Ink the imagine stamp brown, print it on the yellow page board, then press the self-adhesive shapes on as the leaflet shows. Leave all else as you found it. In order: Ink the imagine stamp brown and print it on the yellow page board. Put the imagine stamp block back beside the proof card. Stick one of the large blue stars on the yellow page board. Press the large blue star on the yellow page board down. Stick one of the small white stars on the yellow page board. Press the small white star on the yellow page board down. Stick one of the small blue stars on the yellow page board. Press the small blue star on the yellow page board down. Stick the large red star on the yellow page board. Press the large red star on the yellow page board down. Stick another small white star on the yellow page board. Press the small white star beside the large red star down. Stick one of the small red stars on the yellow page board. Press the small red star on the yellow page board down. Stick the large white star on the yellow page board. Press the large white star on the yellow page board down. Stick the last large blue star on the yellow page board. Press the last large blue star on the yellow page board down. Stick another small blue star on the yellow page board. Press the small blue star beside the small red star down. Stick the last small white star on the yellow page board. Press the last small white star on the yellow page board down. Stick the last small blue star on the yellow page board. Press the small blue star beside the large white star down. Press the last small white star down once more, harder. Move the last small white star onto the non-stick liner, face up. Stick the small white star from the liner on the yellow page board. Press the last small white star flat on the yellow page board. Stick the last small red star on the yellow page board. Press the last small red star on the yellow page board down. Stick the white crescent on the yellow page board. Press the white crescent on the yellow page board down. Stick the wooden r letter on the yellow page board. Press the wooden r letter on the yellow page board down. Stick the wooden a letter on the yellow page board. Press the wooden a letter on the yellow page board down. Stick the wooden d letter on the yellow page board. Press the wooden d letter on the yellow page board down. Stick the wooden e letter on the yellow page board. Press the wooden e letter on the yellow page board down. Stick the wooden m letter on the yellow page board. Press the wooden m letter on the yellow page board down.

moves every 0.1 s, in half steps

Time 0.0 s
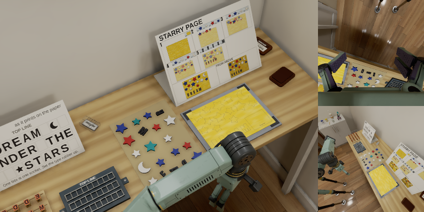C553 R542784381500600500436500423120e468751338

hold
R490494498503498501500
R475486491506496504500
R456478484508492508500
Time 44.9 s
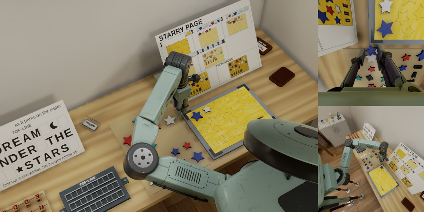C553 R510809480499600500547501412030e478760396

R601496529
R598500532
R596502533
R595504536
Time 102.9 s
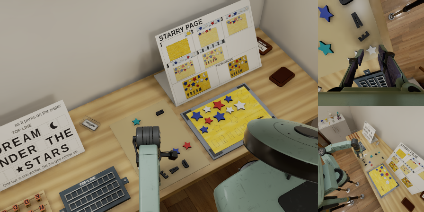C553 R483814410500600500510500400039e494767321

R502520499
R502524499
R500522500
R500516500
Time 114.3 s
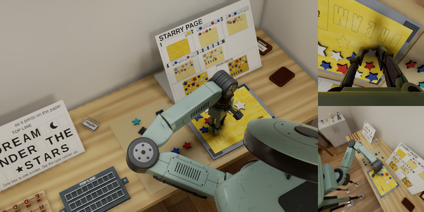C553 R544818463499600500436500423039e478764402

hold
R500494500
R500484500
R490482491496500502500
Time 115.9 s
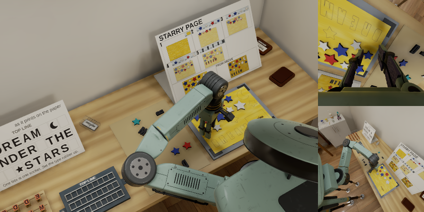C553 R532810455500600500443500418039e476762389

R414488456503468497500
R408496452500466500500
R408502452498466501500
R419510458498470501500e511502417
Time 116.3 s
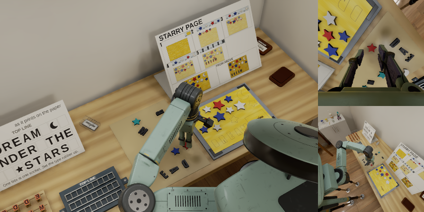C553 R515810446501600500463501407039e475766366

R431514466498474501500e519478427
R453516476499482503500e518476449
R474516485501490502500
R489512494
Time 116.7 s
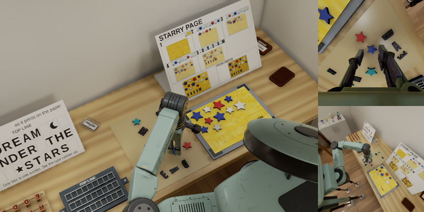C553 R504814440500600500477501403039e478764354

hold
R500500500498500501500
hold
hold
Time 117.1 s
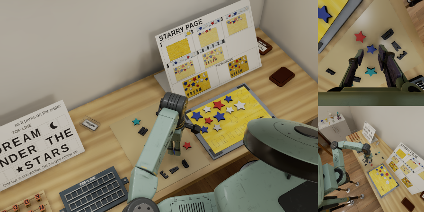C553 R503814440500600500477500403039e477764354

R500510500
R500520500
R500524500
R500522500
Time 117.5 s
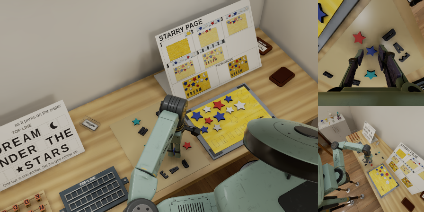C553 R503818440500600500477500403039e477765354

R500516500
R500510500
hold
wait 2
R500500500500500500479
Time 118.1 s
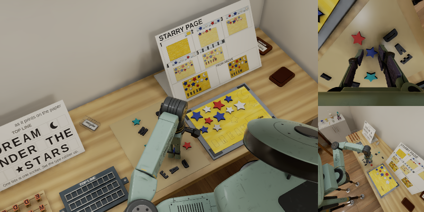C553 R503820440500600500477500403039e477767354

hold
hold
hold
hold
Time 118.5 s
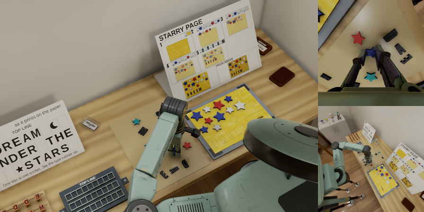C553 R503820440500600500477500403025e477767354

hold
hold
R500500500500500500495
R500494500
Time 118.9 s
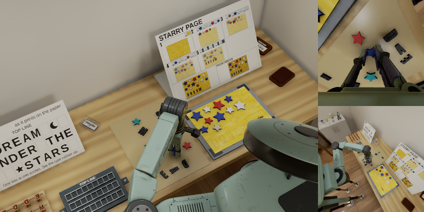C553 R503820440500600500477500403022e477767354

R500482500
R510472509
R528466521500496500500
R552470535500492500500
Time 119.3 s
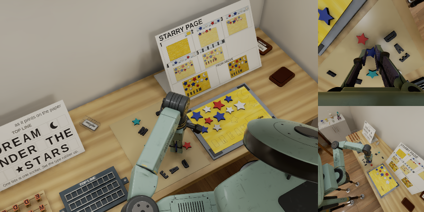C553 R506814442500600500479500402022e477763357

R570476547500490500500
R579482554500490500500
R582486555502490499500
R582490555502490499500e505482595
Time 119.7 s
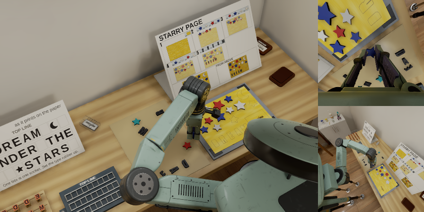C553 R523810453499600500486500401022e477755375

R584494556501488497500e506500606
R584496556499488498500e514492605
R582498556502488499500e520498604
R582498555502490499500e524510603
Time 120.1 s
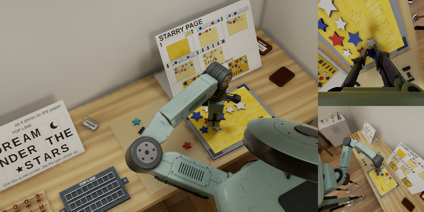C553 R541809465500600499495499400022e481753399

R582500555502490499500e533504599
R582502556502488499500e541494593
R582504556502488499500e543514597
R582506555502490499500e548518595
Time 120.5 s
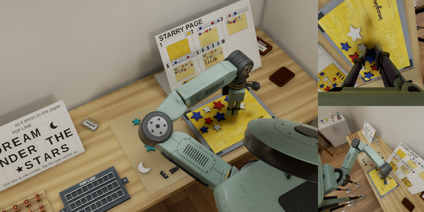C553 R560809477500600500504500400022e489755421

R582510555502490499500e556504583
R576510553502490499500
R564512545502492499500
R546514533502494499500
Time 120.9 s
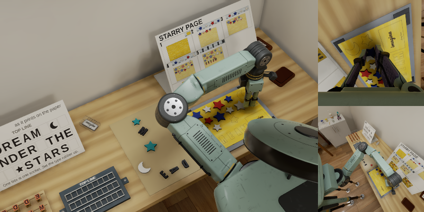C553 R576811488500600499511499401022e502755437

R531516522502496499500
R515514511
R506508504500498500500
hold
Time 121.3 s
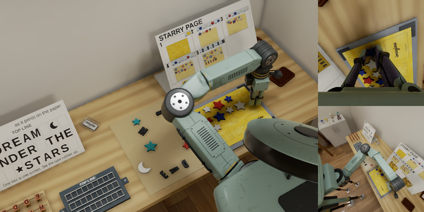C553 R581814491500600500513500401022e506756441

hold
R501504502
R502510504
R499514503
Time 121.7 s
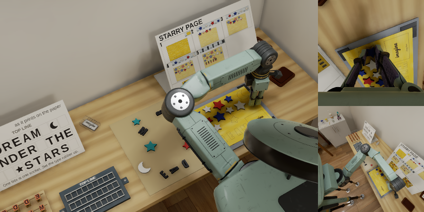C553 R581815491500600500514500401022e506756441

R498516501
R500514500
R500512500
hold
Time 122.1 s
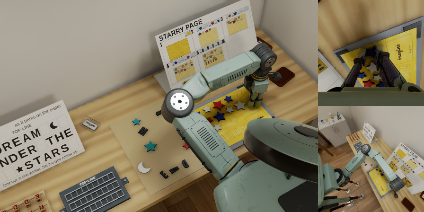C553 R581818492500600500514500401022e505757442

hold
R500502500
R500500500
R500498500
R500496500
hold
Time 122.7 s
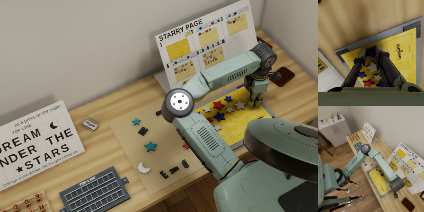C553 R581817492500600500514500401022e506757441

hold
hold
hold
R500502500
R500506500
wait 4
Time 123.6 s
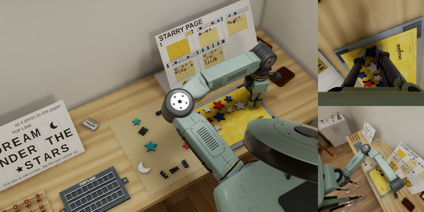C553 R580818492500600500514500401022e506757442

R500502500500500500515
hold
hold
hold
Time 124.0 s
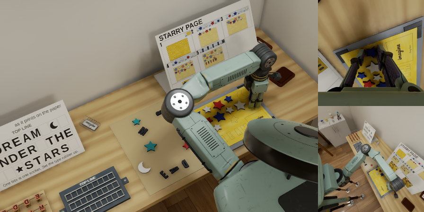C553 R580818492500600500514500401037e506757442

hold
hold
R500494500
R502482499
R503480486497500499500
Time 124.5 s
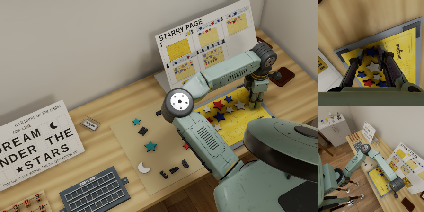C553 R581816491500600500514500401037e506757441

R505490465488500498500
R504502464487500499500
R501512482493500499500
R500514496
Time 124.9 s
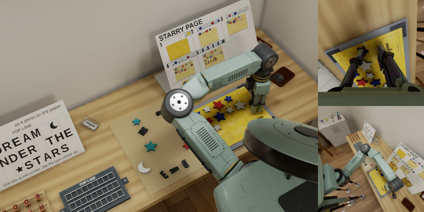C553 R581816485501600493513493401037e505757441

hold
hold
R500496500
R497486497500502500500
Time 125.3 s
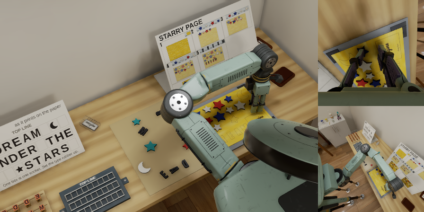C553 R581816485501600493513493401037e505757441

R483476490507510501500
R467474477513522501500
R452480468511530500500
R444488465502534499500
